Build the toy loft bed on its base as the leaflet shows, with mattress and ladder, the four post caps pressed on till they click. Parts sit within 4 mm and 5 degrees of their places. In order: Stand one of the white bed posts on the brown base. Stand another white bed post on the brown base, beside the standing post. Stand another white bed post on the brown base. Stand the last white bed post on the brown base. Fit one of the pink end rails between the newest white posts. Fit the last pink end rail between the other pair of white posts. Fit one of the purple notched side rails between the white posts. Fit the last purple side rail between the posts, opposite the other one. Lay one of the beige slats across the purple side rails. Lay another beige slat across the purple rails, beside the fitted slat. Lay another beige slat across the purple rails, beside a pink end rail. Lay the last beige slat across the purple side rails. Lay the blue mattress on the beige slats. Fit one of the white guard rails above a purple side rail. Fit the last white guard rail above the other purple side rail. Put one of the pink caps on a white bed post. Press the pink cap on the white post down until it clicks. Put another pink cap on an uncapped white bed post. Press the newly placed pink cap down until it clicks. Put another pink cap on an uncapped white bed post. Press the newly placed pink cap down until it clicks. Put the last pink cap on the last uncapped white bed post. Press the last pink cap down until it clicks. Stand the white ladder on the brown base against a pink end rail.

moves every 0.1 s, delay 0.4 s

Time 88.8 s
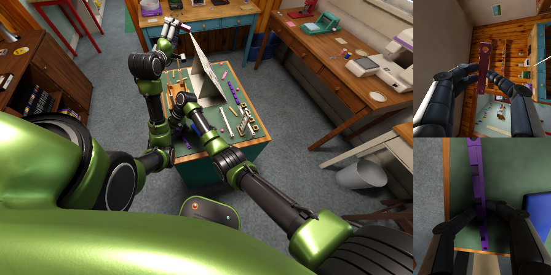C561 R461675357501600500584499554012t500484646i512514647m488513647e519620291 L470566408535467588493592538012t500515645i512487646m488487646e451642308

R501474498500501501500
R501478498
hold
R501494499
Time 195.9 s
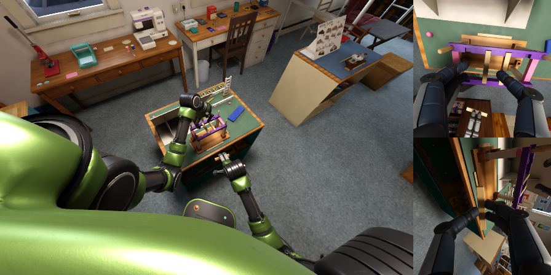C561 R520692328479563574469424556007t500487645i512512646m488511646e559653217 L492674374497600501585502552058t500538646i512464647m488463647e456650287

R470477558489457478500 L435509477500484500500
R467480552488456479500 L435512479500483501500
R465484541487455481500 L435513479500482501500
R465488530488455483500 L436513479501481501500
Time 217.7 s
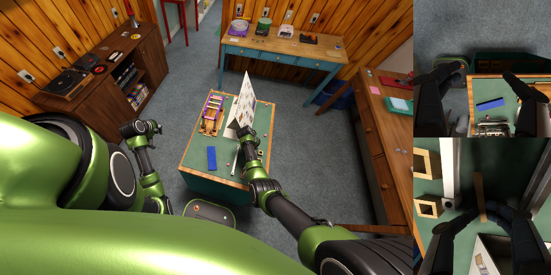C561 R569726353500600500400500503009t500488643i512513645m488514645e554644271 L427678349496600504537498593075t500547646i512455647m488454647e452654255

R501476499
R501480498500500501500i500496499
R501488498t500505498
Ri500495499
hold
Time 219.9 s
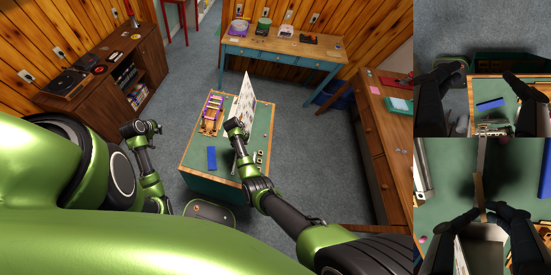C561 R547712356499600500400499510008t500488643i512513646m488514645e546642274 L427678349495600504537498593075t500547646i512455647m488454647e452654255

hold
hold
hold
hold
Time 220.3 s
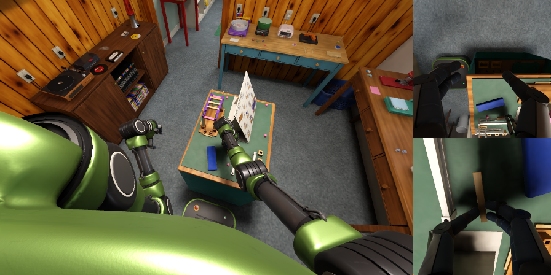C561 R536721359498600498402498518008t500488643i512513646m488514645e540633286 L427678348495600504537498593075t500547646i512455647m488454647e452654254

R501502498
R501505498
R501508499
R501508499
R501505499501500500500
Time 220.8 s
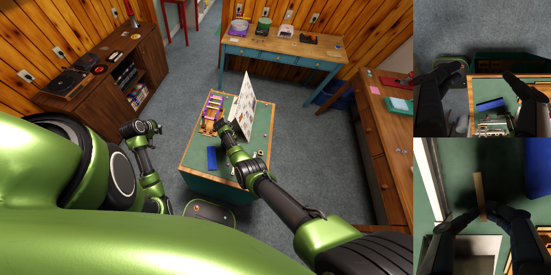C561 R535723360497600499402497518008t500488643i512513646m488514645e539632287 L427678349496600504537498593075t500547646i512455647m488454647e452654254

hold
Rt500504499i500494498
hold
hold
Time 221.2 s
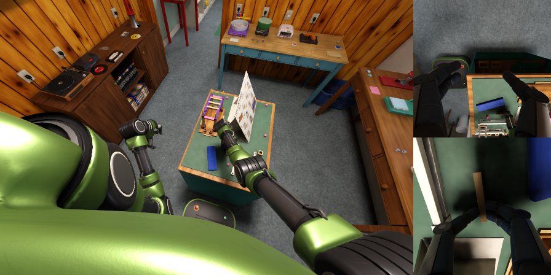C561 R535725360497600499402497518008t500488643i512513646m488514645e539630289 L427678349496600504537498593075t500547646i512455647m488454647e452654254

Rt500502500i500497499m500498500
Rt500500499i500500501m500499500
Rt500498500i500502500m500501500
Rt500498500i500502500m500502500
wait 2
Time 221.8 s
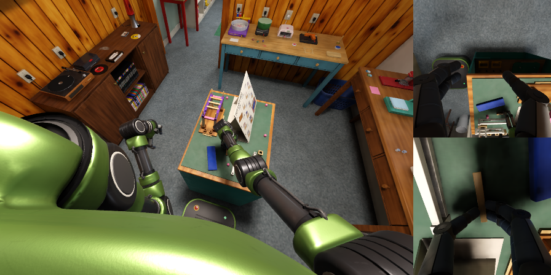C561 R535726360497600499402497518008t500488643i512513646m488514645e539631289 L427678349496600504537498593075t500547646i512455647m488454647e452654255

R500501498
Ri500502500m500502500
Rt500498500
hold
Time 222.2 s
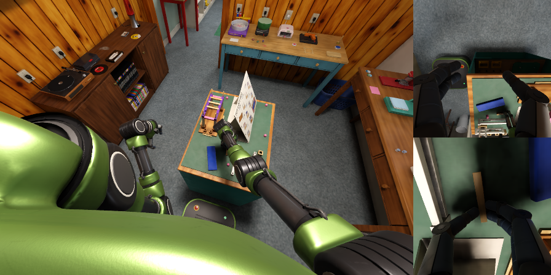C561 R535726360497600499402497518010t500487643i512514645m488515645e539631289 L427678349496600504537498593075t500547646i512455647m488454647e452654255

Rt500498501
Ri500502501
R501499498m500502501
R501491499m500501500
R501482498t500493501i500507501m500504500
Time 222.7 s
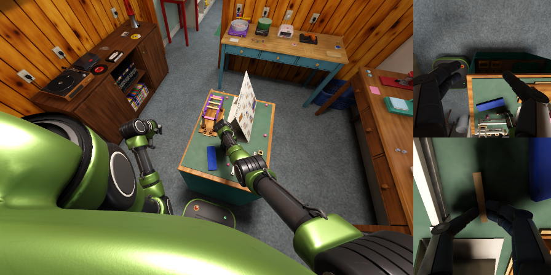C561 R535726360497600499402497518012t500486643i512515645m488516645e539630289 L427678349496600504537498593075t500547646i512455647m488454647e452654255

R500474495500499499500t500492502m500504501
R499471490501498499500m500504501
R497473486501497498500t500496501m500503501
R497478484501497498500i500501500
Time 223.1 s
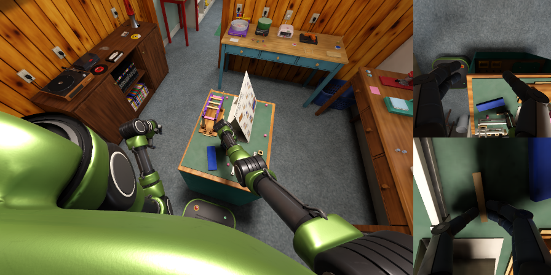C561 R535725360497600499402497518014t500485643i512516646m488517645e539631288 L427678349496600504537498593075t500547646i512455647m488454647e452654254

R498486487
R499494492500499499500t500499500
R500498497
hold
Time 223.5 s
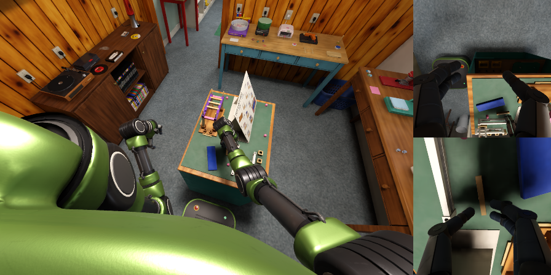C561 R535717358498600500401498516027t500478645i512522646m488521646e540637280 L427678349496600504537498593075t500547646i512455647m488454647e452654254

hold
hold
hold
R500508499500499500500t500501500
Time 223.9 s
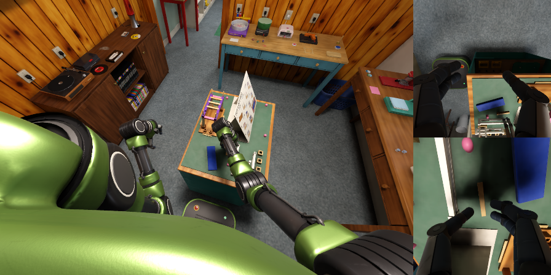C561 R534713355500600500401500514029t500476645i512522646m488522646e541640276 L427678349496600504537498593075t500547646i512455647m488454647e452654255

R500517500t500504499i500497500m500498500
R500524500t500503500
R500525500500499500500t500502500i500498500m500499500
R501524499t500505499i500496499m500496499
R501520499t500501500i500499500m500499500
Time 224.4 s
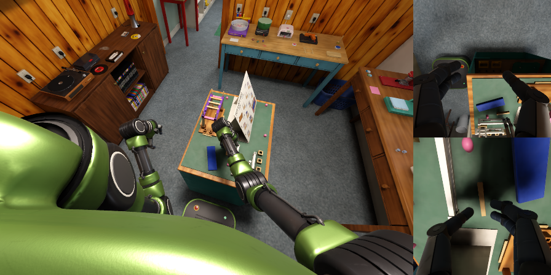C561 R534714355500600500401500514029t500476645i512522646m488522646e541640276 L427678349496600504537498593075t500547646i512455647m488454647e452654255

R501513499t500504499i500497499m500497499
Rt500499500i500500501m500501500
R500501499t500503500i500497500m500498500
Rt500499501i500501501m500501501
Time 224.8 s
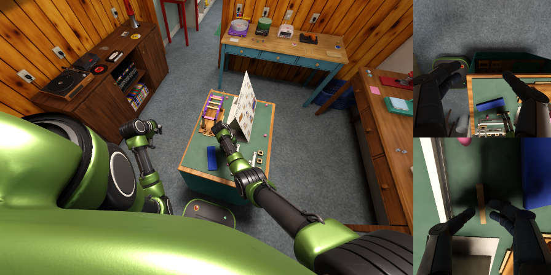C561 R534722355500600500401500513022t500480645i512519646m488520646e540637279 L427678349496600504537498593075t500547646i512455647m488454647e452654254

Rt500503499i500498499m500498500
Rt500506498i500495499m500495499
Rt500507497i500494498m500494498
Rt500506498m500494499
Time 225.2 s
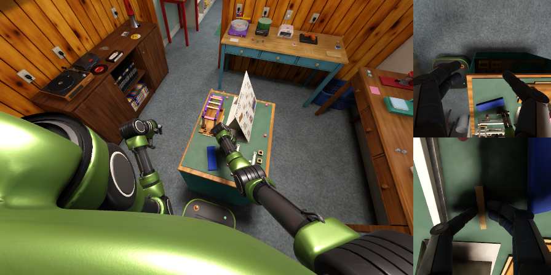C561 R534725356500600500401500513018t500483645i512517646m488518646e539636281 L427678349496600504537498593075t500547646i512455647m488454647e452654255

Rt500505499i500496499
Rt500504499
R501495499t500504499i500496499m500496499
R501487499i500495499
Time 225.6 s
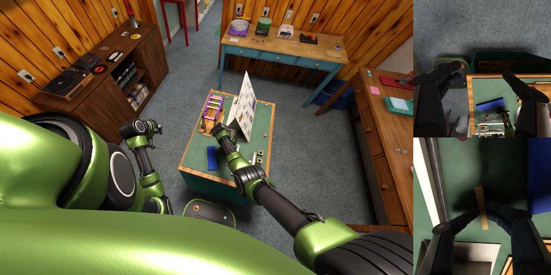C561 R534726355500600500401500513009t500487643i512513645m488515645e539636281 L427678349496600504537498593075t500547646i512455647m488454647e452654254

R501479499t500505499m500495499
R501476499
R501480498
R501487499t500506498i500494498m500495498
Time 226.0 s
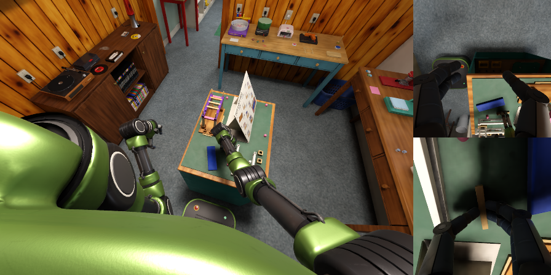C561 R534725355500600500401500513008t500488643i512513645m488514645e539636281 L427678349496600504537498593075t500547646i512455647m488454647e452654254

hold
Rm500494498
hold
hold
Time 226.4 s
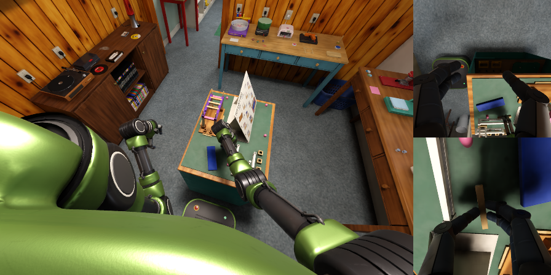C561 R534718355500600500401500513008t500488644i512513646m488514646e540639278 L427678349496600504537498593075t500547646i512455647m488454647e452654255

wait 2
R499488499501498500500
R498476499501496501500
R495469500502490503500
R492468501504485504500
R489467501506478506500
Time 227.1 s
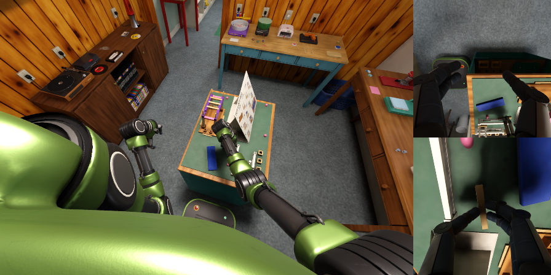C561 R534717355500600500401500513008t500488644i512513646m488514646e540639278 L427678349496600504537498593075t500547646i512455647m488454647e452654254

R487465502509473506500
R485464502510469507500
R484464502511468506500
R485466502511471505500
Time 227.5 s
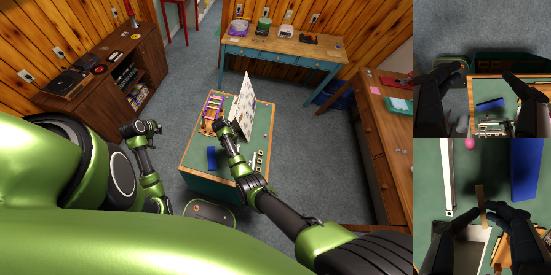C561 R532709356497600502400497503008t500488644i512513646m488514646e541642273 L427678349496600504537498593075t500547646i512455647m488454647e452654254

R488471502510475504500
R491478501508481503500
R494484501506487502500
R497491500504492502500
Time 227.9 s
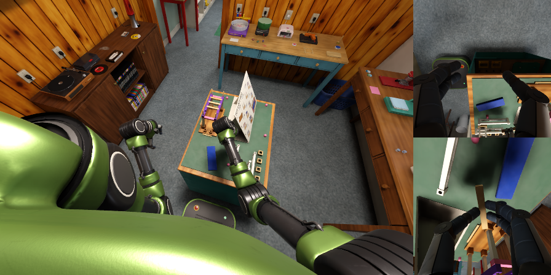C561 R527697357488599510405491470008t500488644i512513646m488514646e543646264 L427678349496600504537498593075t500547646i512455647m488454647e452654255

R499495499
hold
hold
hold
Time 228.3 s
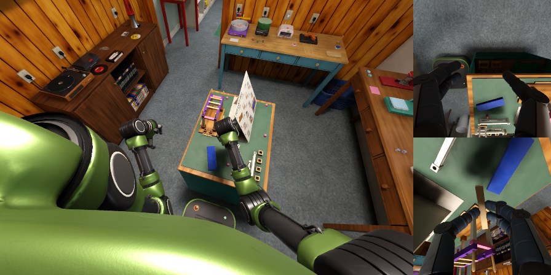C561 R523689358481597516416492446008t500488644i512513646m488514646e545648259 L427678349496600504537498593075t500547646i512455647m488454647e452654255

R500500499
R500504499e500504501 L501503499e500504501
R500511499e500511501 L501511499e500512501
R501520499e500520500 L501520499e500520500
R501528499e500525500 L500528499e500525499
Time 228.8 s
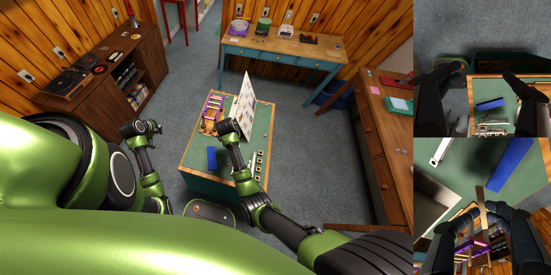C561 R523688358479596517418492443008t500488644i512513646m488514646e545649258 L427678349496600504537498593075t500547646i512455647m488454647e452654255

R501531499e500527499 L500531499e501527499
R500530499e500527499 L500531499e500527499
R500527499e500527500 L501527499e500527500
R500527499e500527500 L501526498e500527500
